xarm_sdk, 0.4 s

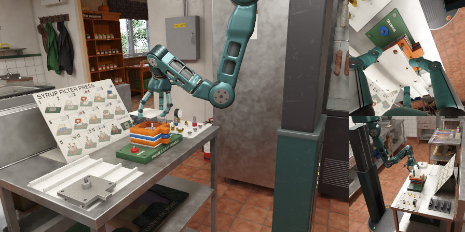R 407 55 149, 6 4 -100, -50 86 0, 93, tips 0 -68 152, 12 7 150, -71 41 151. Base. Camera -231 902 435, 53 -80 -27, -84 -54 -4
arm.set_servo_cartesian([407.1, 55.4, 149.3, 179.8, 4.1, -149.9])
arm.set_gripper_position(535)
arm.move_thumb(0.0, -67.8, 151.6)
arm.move_index(12.2, 7.1, 150.2)
arm.move_middle(-71.4, 41.2, 151.3)
base.move(0.0, 0.0, 0.0)

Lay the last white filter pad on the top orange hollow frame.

arm.set_servo_cartesian([396.8, 61.4, 142.9, 180.8, 1.2, -147.5])
arm.set_gripper_position(449)
arm.move_thumb(-1.0, -44.8, 151.7)
arm.move_index(1.7, 10.5, 147.3)
arm.move_middle(-49.3, 19.2, 156.4)
